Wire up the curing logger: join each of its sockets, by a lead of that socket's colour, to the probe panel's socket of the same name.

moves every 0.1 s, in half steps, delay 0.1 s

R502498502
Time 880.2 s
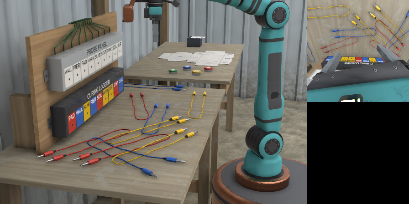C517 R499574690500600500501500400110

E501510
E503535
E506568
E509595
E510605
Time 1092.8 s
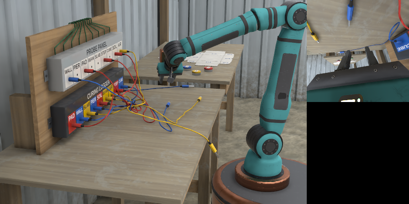C517 R511637752486572568402500480043

R510606453
R511592459
R508570473
R506548483
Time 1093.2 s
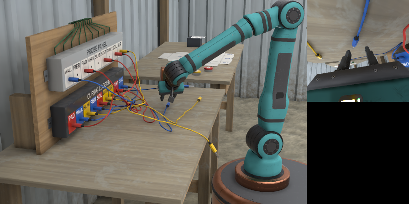C517 R512655745486571568402500480043

R504524493
R503510496
hold
hold
R502500500500500500464
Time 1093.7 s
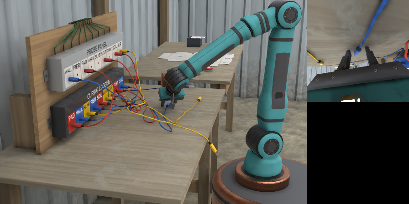C517 R513660743486572568402500480043

hold
hold
hold
hold
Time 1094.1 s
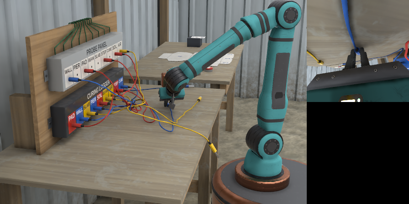C517 R513660743486571569402500480014

hold
R500490502
R498472508
R498444518
R497418532
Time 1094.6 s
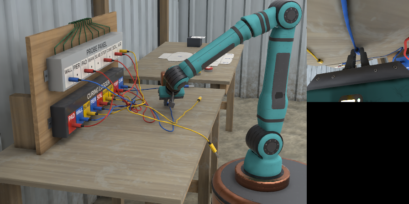C517 R512656744486572568402500480014

R493398543
R491386553
R488384536500494500500
R486386499502484500500
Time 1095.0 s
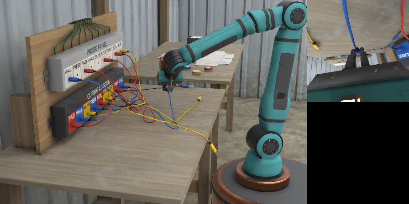C517 R511638752486572568402500479014

R481392453503472503500
R478402421503468503500
R479414402503468503500
R474424393502470501500
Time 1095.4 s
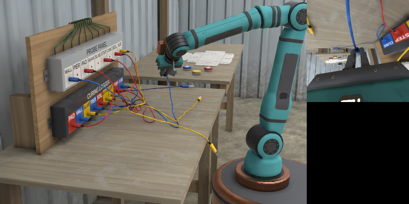C517 R507620741473571566407500463014

R470430388502470501500
R466434387502470501500
R460440385501470503500
R456446384501470503500
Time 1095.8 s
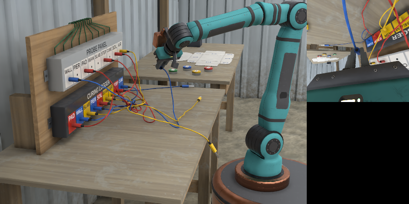C517 R501608721461569561416500446014

R450454382502470501500
R444462382502470501500
R437468383500470500500
R430474385499470502500
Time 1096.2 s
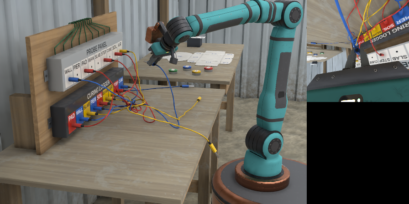C517 R493601703452569555425501434014

R427480385499470501500
R422488386499470501500
R420494386497470500500
R417498389497470500500
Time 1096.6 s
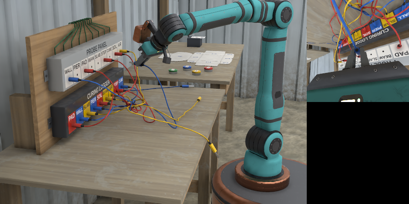C517 R478598680442569544440500420014

R416502393499470498500
R412506395499470498500
R408508399496470498500
R403510403496470497500
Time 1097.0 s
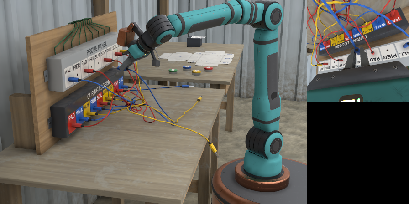C517 R465598663437570534453501411014

R403508416497472499500
R405510433497474499500
R419506457497478499500
R436504480498484501500
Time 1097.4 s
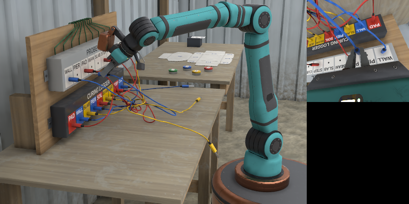C517 R446600648433572521470501405014

R457500497
R478500502500496500500
hold
hold
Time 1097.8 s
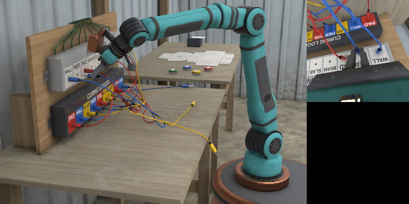C517 R440600647433572518474500403014

hold
hold
hold
hold
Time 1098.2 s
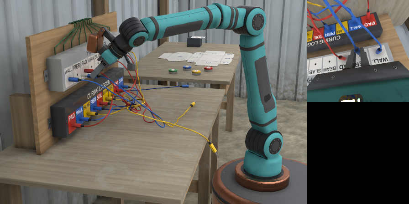C517 R440601647433572518474500403014

R501496504
hold
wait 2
R502496501499500502500
R499496502499502504500
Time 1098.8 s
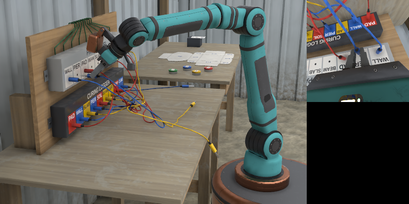C517 R440601647433572518474500403014

R495494503500504506500
R489494505
R487496506
R488496508
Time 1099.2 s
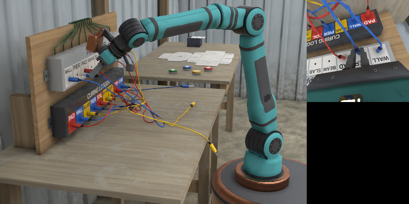C517 R438600648431570519473499404014

R490498507
R490496507
R489496505
R489496505
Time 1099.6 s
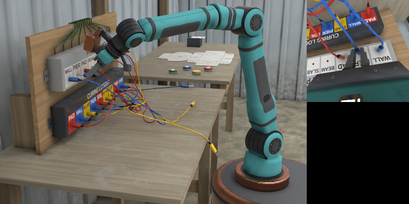C517 R436600648431570519473499404014

R489496505
R489496505
R489496505
R487496506
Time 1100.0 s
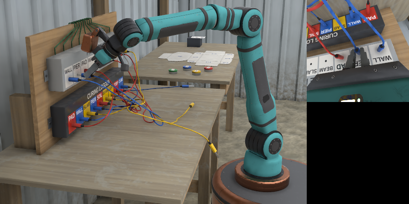C517 R434600649432570519473500404014

R485496506
R485496506
R487498506
R483498507
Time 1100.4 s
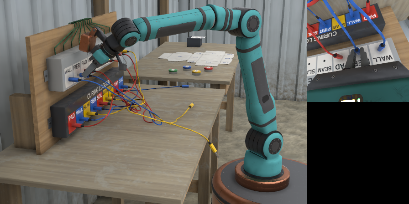C517 R432600649432571519473500404014

R481498507
R477498509
R477500509
R479500508
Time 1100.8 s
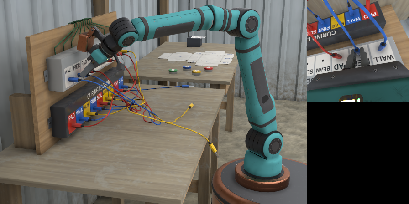C517 R430600650432571519473500404014

R481500507
R481500507
R501498502501500502500
hold
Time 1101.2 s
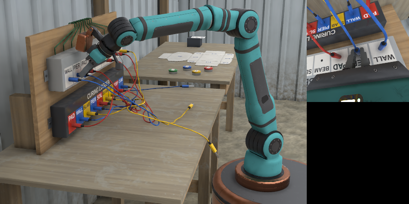C517 R429600650433571519472500404014

hold
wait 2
R499498504
R499498504501500504500
R501498504
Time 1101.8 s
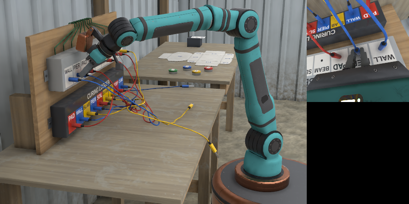C517 R429600650432571519473500404014

R505498503
hold
hold
R502496501
R502496501500500500500
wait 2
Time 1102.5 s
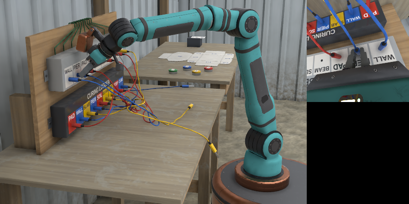C517 R429600650431570519473500404014

R503496503500500500540
R502496501500500500540
R502496501500500500540
R502496501500500500540
R503498503500500500535
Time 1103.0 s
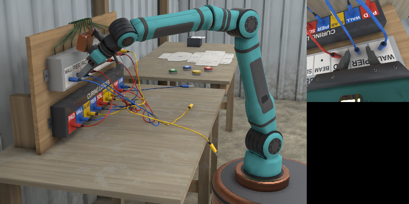C517 R430600650431570519473500404065

hold
R503496503
R515482500
R530466496498498501500
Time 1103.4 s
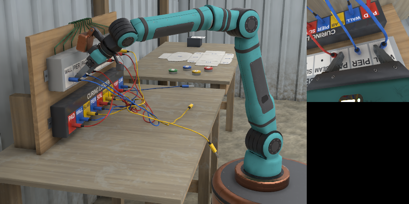C517 R430600650431570519473500404090

R564450492497494497500
R595442492498490494500
R625446493497484490500
R643458495498482490500
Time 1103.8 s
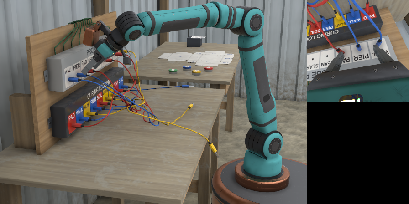C517 R441592648432572516477500403090

R654476500497480488500
R657488502498480488500
R657498509498480486500
R657506512498480486500
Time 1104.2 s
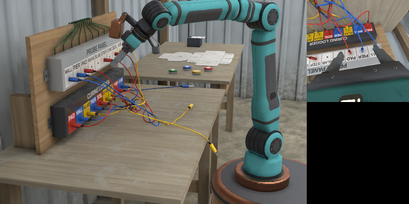C517 R468588648435576507488500401090

R656514517499480486500
R658518517499480486500
R657520520499480486500
R656522519500480486500
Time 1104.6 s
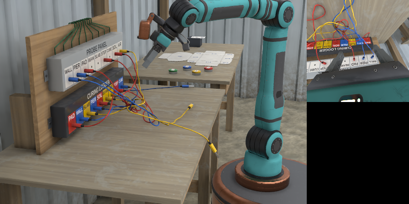C517 R496591650441581499501500400090

R646522519502480486500
R631520517501482488500
R603516515501484490500
R575512511501488492500
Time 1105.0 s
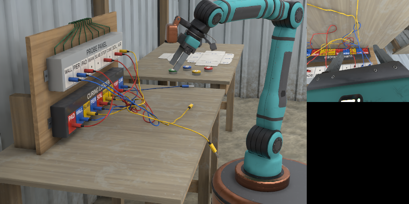C517 R518594653446584494511500401090

R544506506501492492500
R522502501
hold
R504498501500498500500
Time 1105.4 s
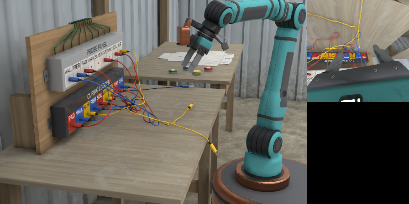C517 R528596655451587491517500401090

R502498500
hold
hold
hold
hold
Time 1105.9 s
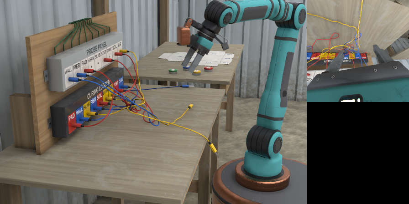C517 R528596655451586491518500402090

hold
R502498498
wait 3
R507518497500504502460
R510542492499508504460
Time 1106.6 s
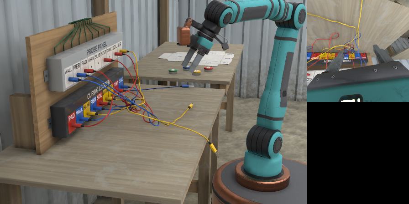C517 R528597654450586491517500402087

R517574487499514508460
R519592483498516512460
R523604481498518514471
R522606480498518514500
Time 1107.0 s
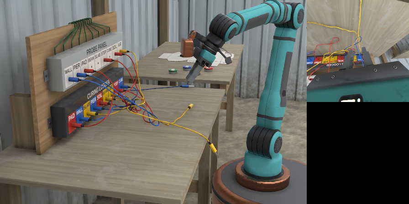C517 R531612651444583495508500400018

R524608480499520514500
R523606479499518514500
R522608478502518516500
R522606480502518516500
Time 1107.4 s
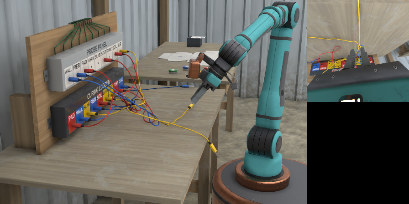C517 R534629648438578501498500400018

R523606479501518516500
R523604481501516516500
R520594482502512518500
R516580484502510518500
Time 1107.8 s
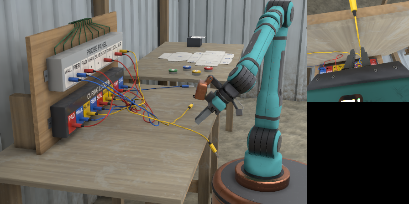C517 R538650644430570510487500401018

R513558488502508514500
R509538493501504510500
R506520497501502506500
R504506501
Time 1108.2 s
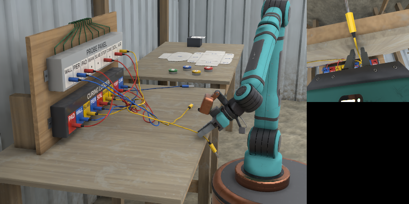C517 R540659642425565513483500401018

hold
R502498502
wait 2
R500498502500500500495
hold
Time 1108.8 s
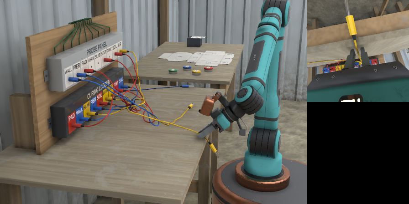C517 R540659642425565513483500401018

hold
R502496502500500500496
hold
R502496502500500500497
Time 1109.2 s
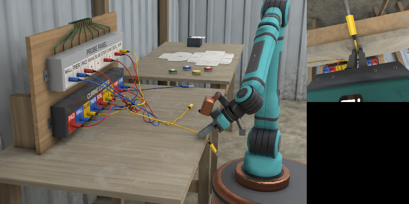C517 R540659642425565513483500401007

hold
hold
R502490500500502498500
R502476500499504492500
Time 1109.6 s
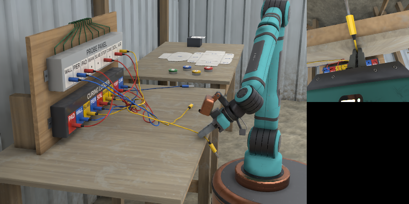C517 R540659642425565513483500401004

R501456494495510485500
R498436488493516475500
R493426475490528467500
R485424462489538461500
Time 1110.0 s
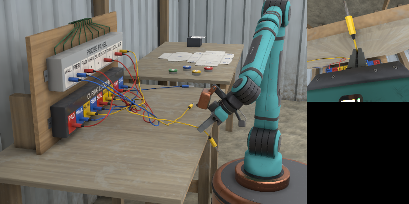C517 R540650640436575517474499403004

R476436450486548464500
R471452440486552467500
R466468436484556472500
R463480431483558477500
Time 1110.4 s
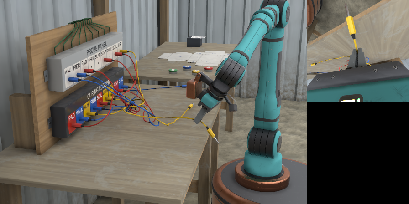C517 R535640630460588526446500416004

R460488431483558480500
R457494429484560482500
R454502431483560485500
R449510431485562490500
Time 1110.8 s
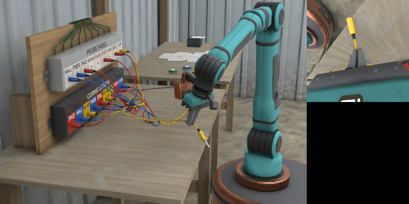C517 R528639619478594527422500438004

R443522435487560493500
R439534439490560497500
R437552451494556499500
R439566470500552500500
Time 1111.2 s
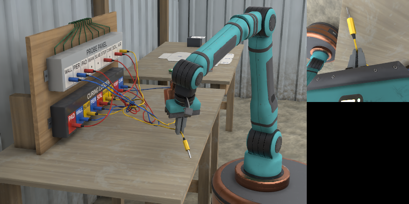C517 R516645606493596526403500475004

R451572491504542501500
R466566508506530501500
R482550518506516503500
R493532520504508502500
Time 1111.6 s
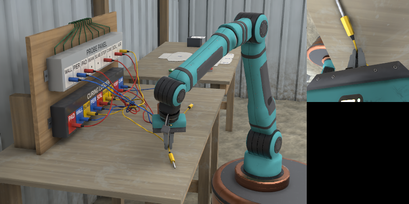C517 R509658605499596530400500496004

R497518514
R500508508502502500500
R500502504
hold
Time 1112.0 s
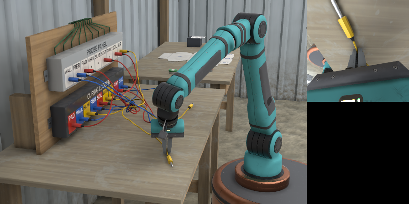C517 R508660607499595531400500498004

hold
hold
hold
R502498502500500500534
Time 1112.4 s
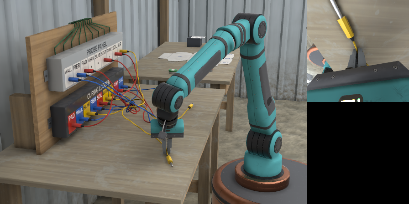C517 R508660607499595531400500498004

hold
hold
hold
R502492502500498500500
R502476502502488500500
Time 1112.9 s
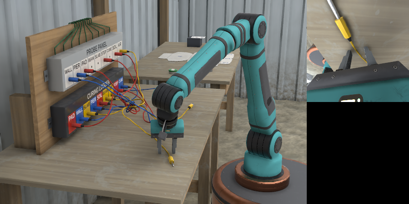C517 R508661607499595531400500498038

R500458500504472500500
R500446498506448502500
R500446496510426503500
R503454494511410506500
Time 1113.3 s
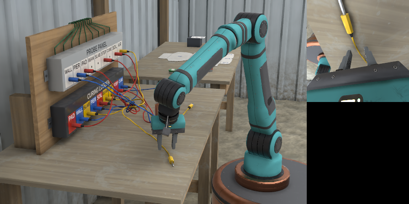C517 R508654607493594533403500477038

R502466494512404508500
R502476492513400510500
R501482491511400512500
R502486491509398514500
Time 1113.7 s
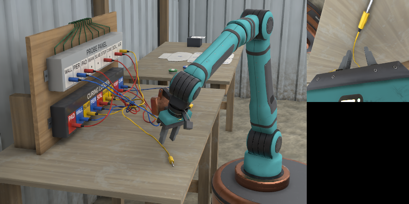C517 R508649605469591529432500427038

R503486490504398515500
R504486491502398515500
R505486490499400515500
R504486491499400516500
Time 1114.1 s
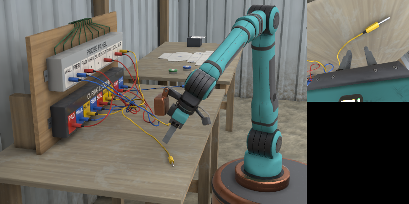C517 R508647603450587506488500401038

R504486490497400516500
R505488492494410513500
R506488493493420511500
R505490493492432508500
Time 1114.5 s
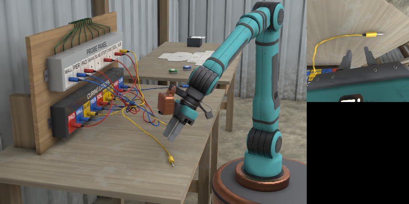C517 R509645601448582475545501411038

R504490493492438507500
R505492496491444506500
R504492498492446506500
R506492497493446504500
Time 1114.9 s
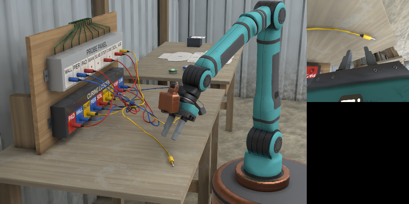C517 R509644600457579456572500431038

R505490496494446505500
R504490495492444503500
R506492494490442503500
R505492496490444502500
